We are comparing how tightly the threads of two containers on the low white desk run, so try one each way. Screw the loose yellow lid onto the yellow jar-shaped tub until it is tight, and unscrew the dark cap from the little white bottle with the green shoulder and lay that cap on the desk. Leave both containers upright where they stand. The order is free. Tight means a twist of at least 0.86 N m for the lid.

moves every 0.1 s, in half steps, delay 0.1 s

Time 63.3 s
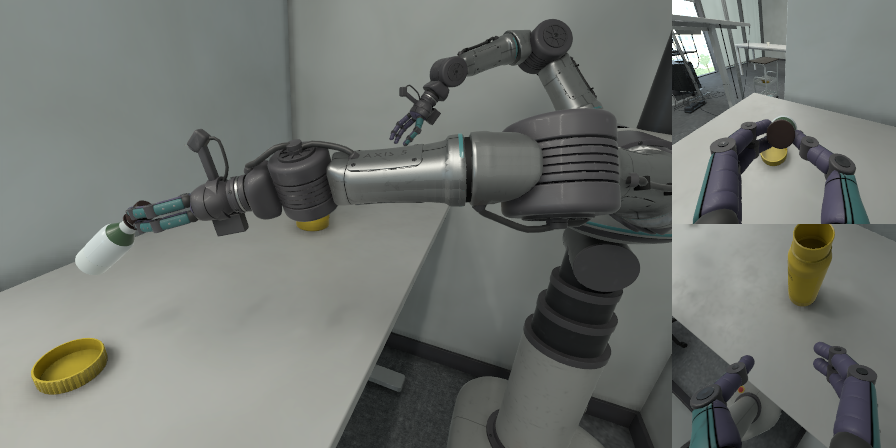C523 R534528442445582485474500597048t500470596i508529597m492529597e611479457 L447531330402520503504504600013t500511595i508485596m492487596e544517321

L478494482506494510500
L491494495501498505500
hold
hold
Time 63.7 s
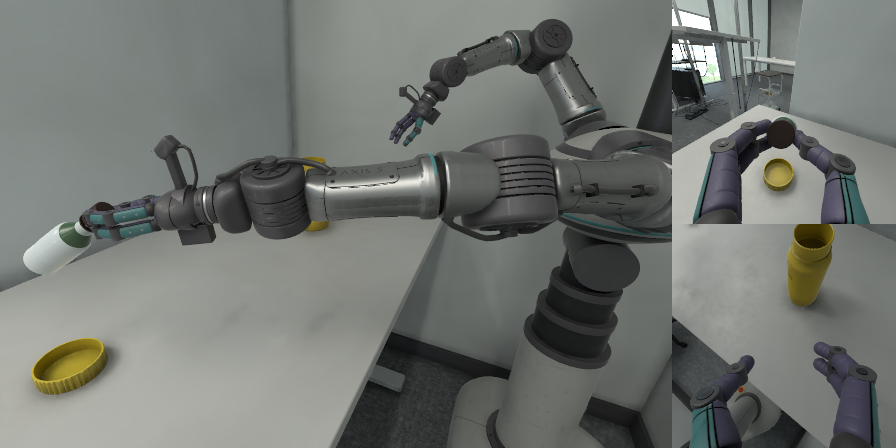C523 R534528442445582485474500597048t500470596i508529597m492529597e611479457 L441530326401512500500500600013t500511595i508485596m492487596e539522329

hold
R500506500e500508500 L503506499e502508497
R500520500e500520500 L503520499t500475483i500526486m500523487e502522497
R500534500e500534500 L500534500e501536498
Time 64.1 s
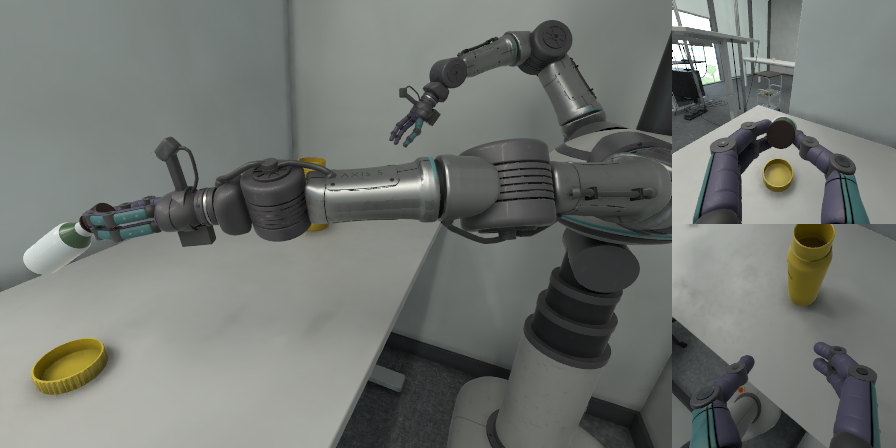C523 R534529442445582485474500597048t500470596i508529597m492529597e611480457 L441531326401512500500500600013t500511595i508485596m492487596e539523329

R500544500e500540500 L500544500e500546500
R500552500e498544499 L500550500e500550496
R501548498e500544500 L501548498e502546497
R503544499e500544500 L500544500e501544498
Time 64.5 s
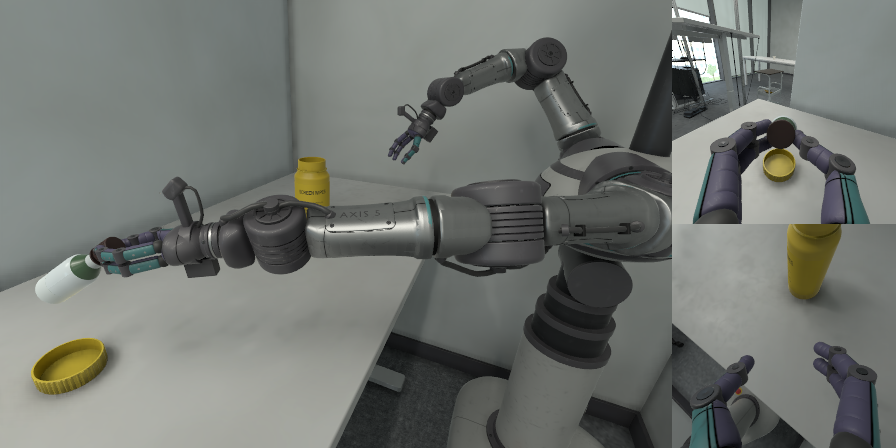C523 R534540442445582485474500597048t500470596i508529597m492529597e611488457 L441541326401512500500500600013t500511595i508485596m492487596e539532329

R502540501e502542501 L502540501e501542498
R500540500e500542500 L502540501e501542498
R500542500e500542500 L500542500e500544500
R500540500e500542500 L500542500e499542502
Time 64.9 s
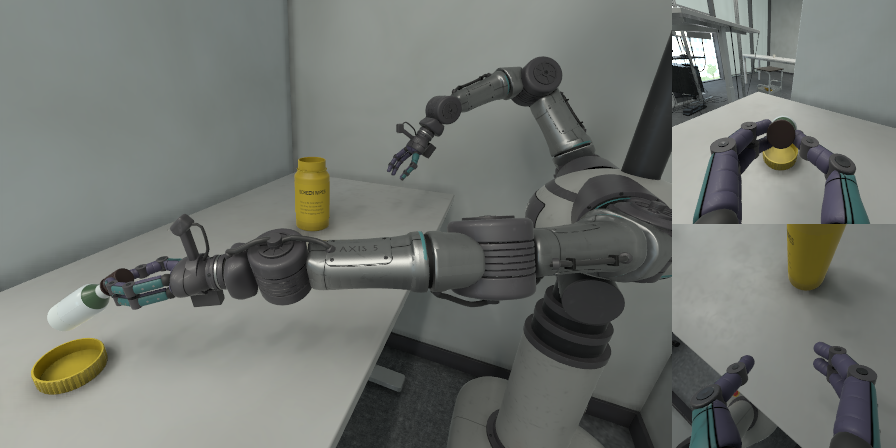C523 R534549441445582485474500597048t500470596i508529597m492529597e611497457 L441550326401512500500500600013t500511595i508485596m492488596e539541329

R500540500e500542500 L500540500e500540500
R500540500e500542500 L502538501e500540500
R500540500e500542500 L500538500e500540500
R502534501e503540499 L500534500e499536502
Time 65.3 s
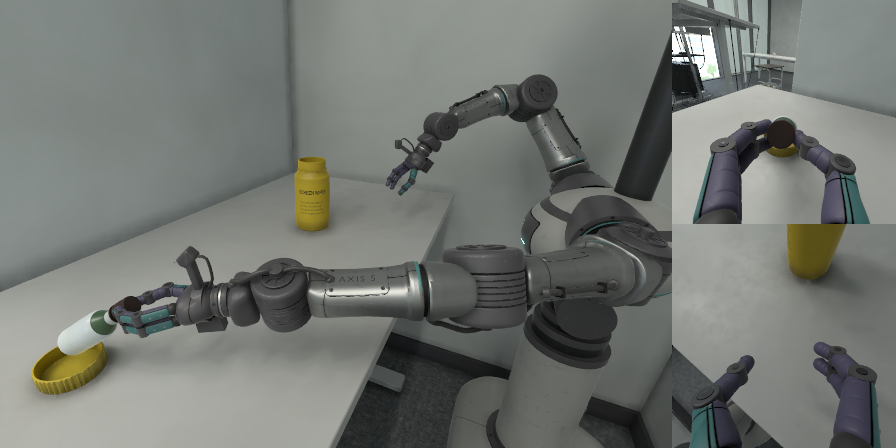C523 R534557442445582485474500597048t500470596i508529597m492529597e611506457 L441559326401512500500500600013t500511595i508485596m492488596e539550329

R502522501e504532500 L500522500e501524503
Re503516499
hold
hold
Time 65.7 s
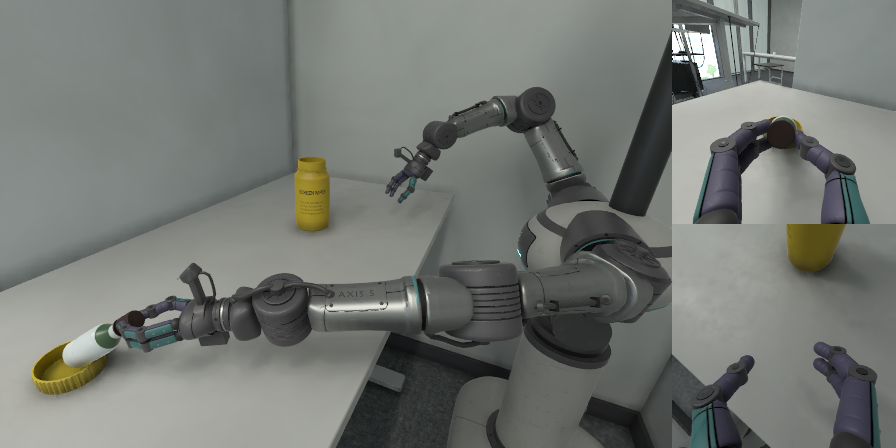C523 R534561442445582485474500597048t500470596i508529597m492529597e611513457 L441563326401512500500500600013t500511595i508485596m492488596e539555329

hold
Lt500475484m500524486
L503500499
L505502499500502500500
L510500499499504497500
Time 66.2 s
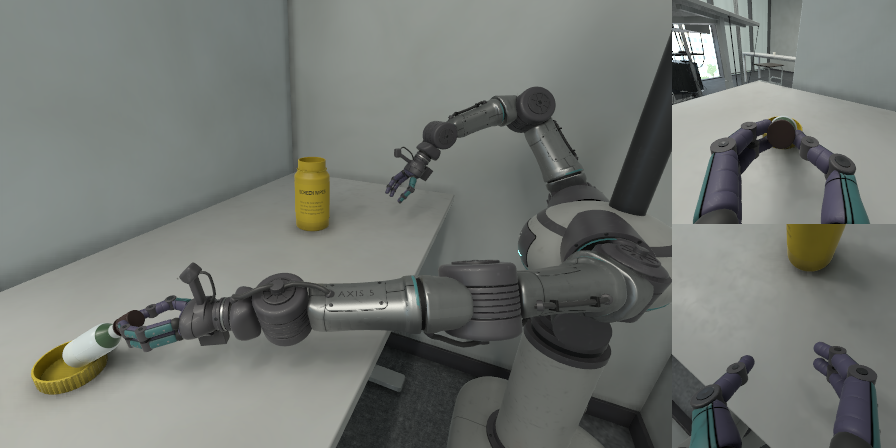C523 R534561442445582485474500597048t500470596i508529597m492529597e611512457 L441563326401512500500500600013t500511595i508485596m492488596e539555329

L514496499499506495500
L521494496499508495500
L528494496500510493500
L534494497499512490500e530472457
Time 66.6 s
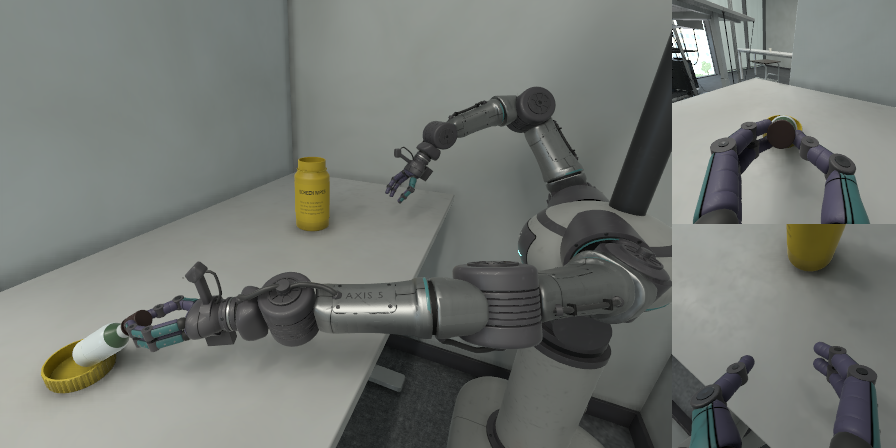C523 R534561442445582485474500597048t500470596i508529597m492529597e611512457 L444563326401515504504501600013t500511595i508485596m492488596e542552323

L541492501500514488500e533466459
L545492503499512486500
L549490503499512486500
L553490501497510485500
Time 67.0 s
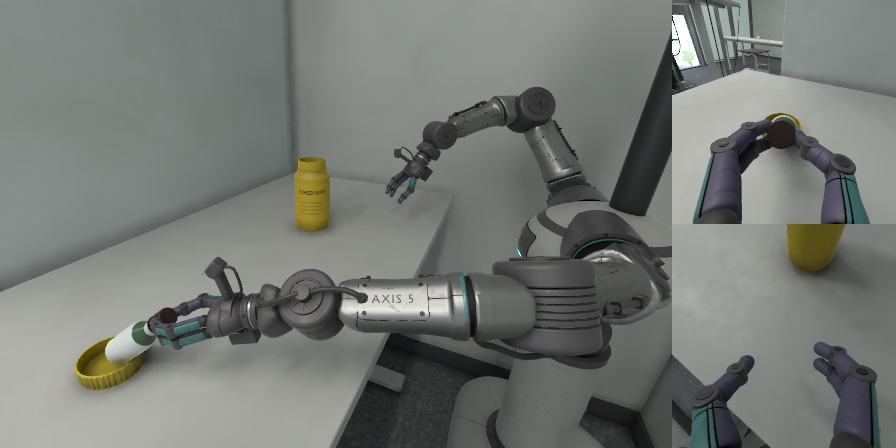C523 R534561442445582485474500597048t500470596i508529597m492529597e611512457 L452561326404523513513500599013t500511595i508485596m492488596e549545315

L557490498497508485500
L558490504497508482500
L558488508497508482500
L554492515497510482500e533516464
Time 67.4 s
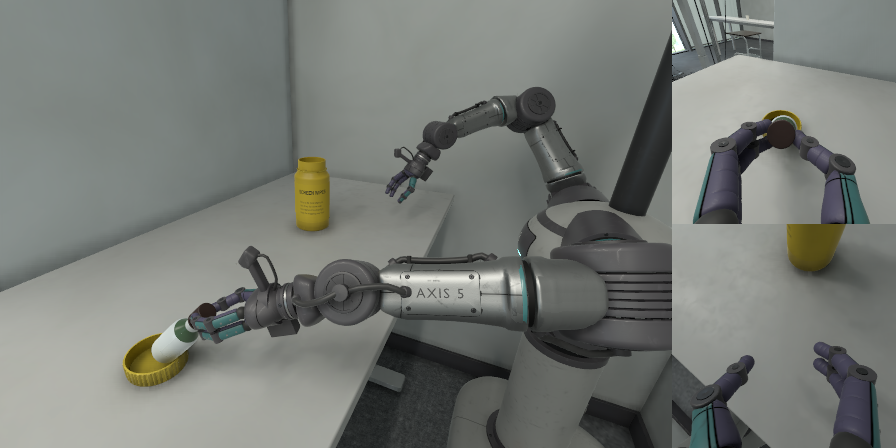C523 R534561442445582485474500597048t500470596i508529597m492529597e611512457 L464560326408534518520500598013t500511595i508485596m492488596e558539308

L546494516497508485500e520564458
L541492505497504489500e511576465
L540490498496502491500e511560477
L542490504497504489500t500475485i500526485e508540486
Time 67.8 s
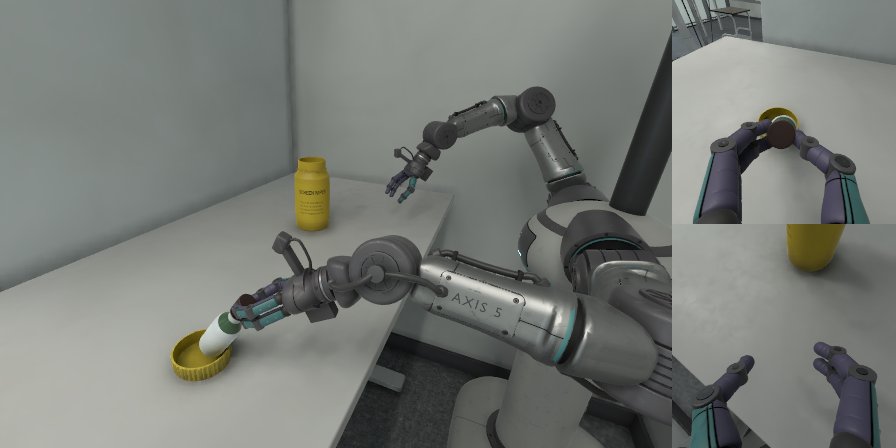C523 R534561442445582485474500597048t500470596i508529597m492529597e611512457 L474558329413545522525500597013t500511595i508485596m492488596e563548300

L541492505498504487500e508530491
L536494505497504489500e504526493
L529496505496504491500
L521498503497502494500
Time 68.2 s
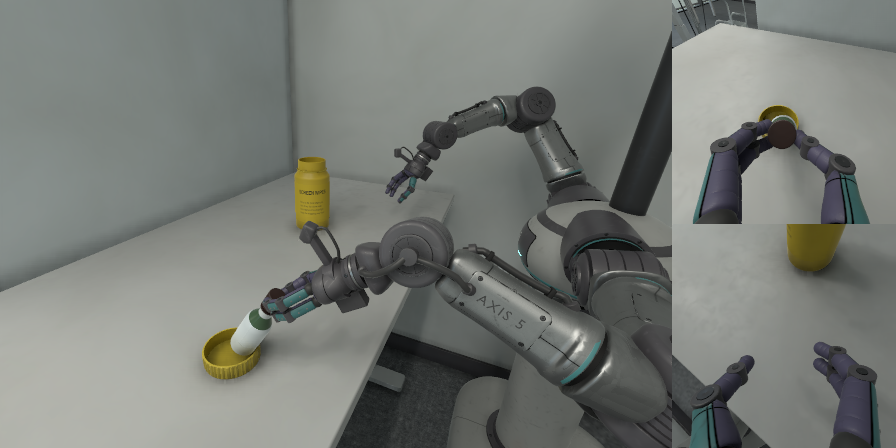C523 R534561442445582485474500597048t500470596i508529597m492529597e611512457 L483557330418552524528500596013t500512595i508486596m492488596e564556297

L516496505499502495500
L510498503
hold
L503500499
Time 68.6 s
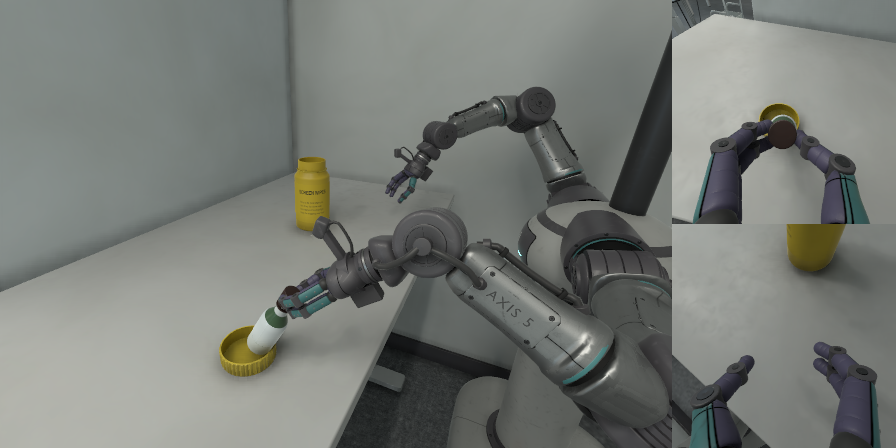C523 R534561442445582485474500597048t500470596i508529597m492529597e611512457 L486556330421556524529500596013t500512596i508486596m492488596e565557297

hold
hold
hold
R500496500 L500496500
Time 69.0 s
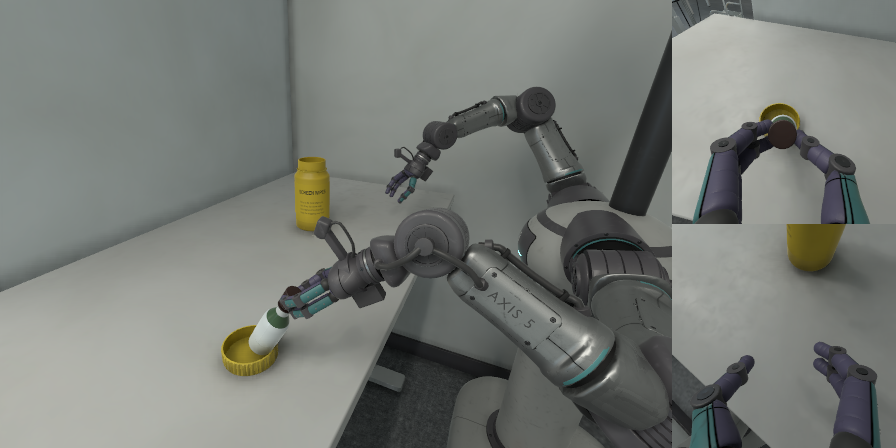C523 R534561442445582485474500597048t500470596i508529597m492529597e611512457 L487556330421556524529500596013t500512596i508486596m492488596e565557297

R500486500e500488500 L500486500e500486500
R501472498e499472502 L500472500e500472500
R500460500e499460502 L500458500e500460500
R500450500e500456500 L500450500e499452502
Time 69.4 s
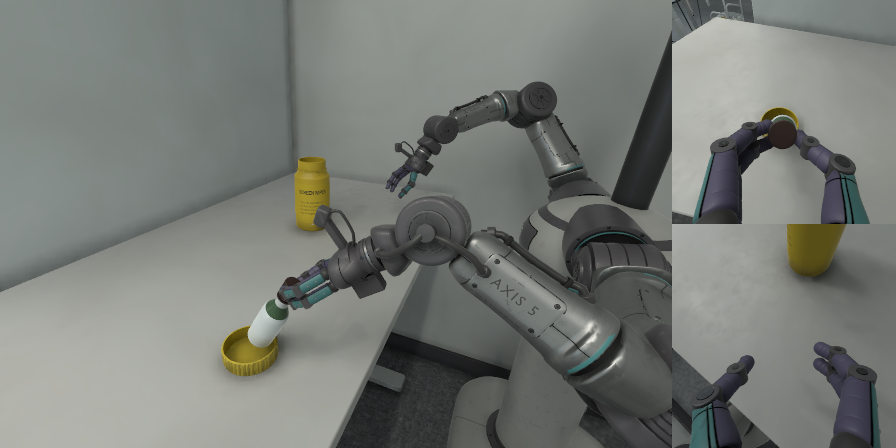C523 R534557441445582485474500597048t500470596i508529597m492529597e611510457 L487552330421556524529500596013t500512596i508486596m492488596e565554297

R500446500e503454499 L500446500e499450502
R500448500e503454499 L500448500t500474484i500525487e499452502
R500454500e500456500 L500456500e500456500
R500458500e500456500 L500458500e500458500
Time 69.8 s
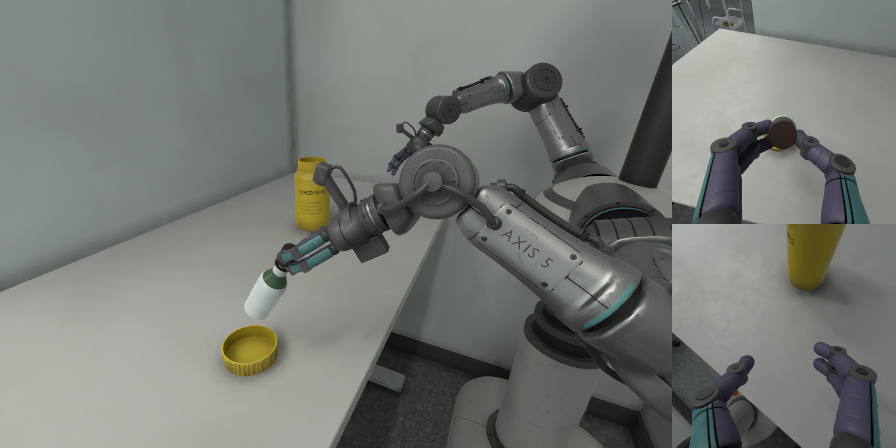C523 R534546442445582485474500597048t500470596i508529597m492529597e612500457 L486541330421556524529500596013t500512596i508486596m492488596e565544297

R500458500e500456500 L502456501e500456500
R500456500e500456500 L502456501e500456500
R500456500e500456500 L500456500e500456500
R502458501e500456500 L500458500e500458500
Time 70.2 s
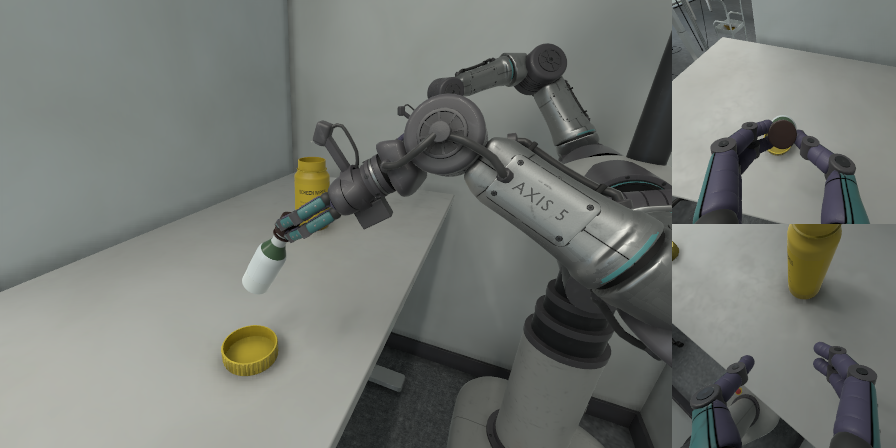C523 R534537441445582485474500597048t500470596i508529597m492529597e611491457 L487532330421556524529500596013t500512596i508486596m492488596e565535297

R502458501e500456500 L500456500e500458500
R500462500e500458500 L500462500e501462498
R500474500e497464501 L500474500e501470498
R500488500
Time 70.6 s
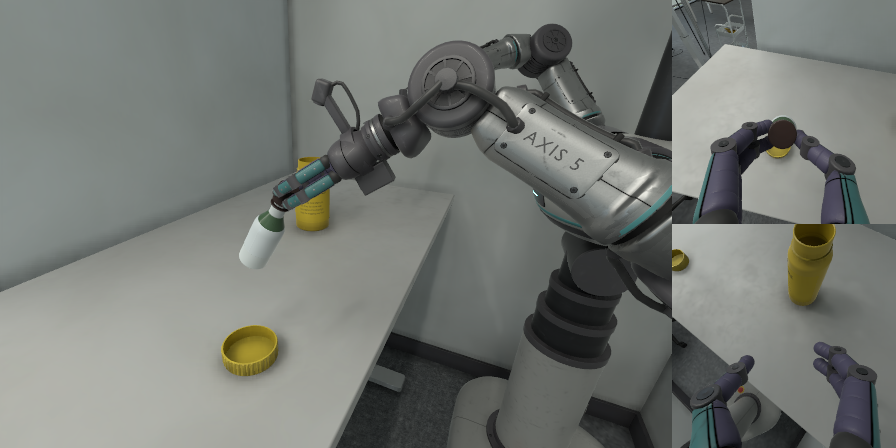C523 R534529442445582485474500597048t500470596i508529597m492529597e611481457 L486524330421556524529500596013t500512596i508486596m492488596e565526297

hold
hold
hold
hold
L516508521494506494500
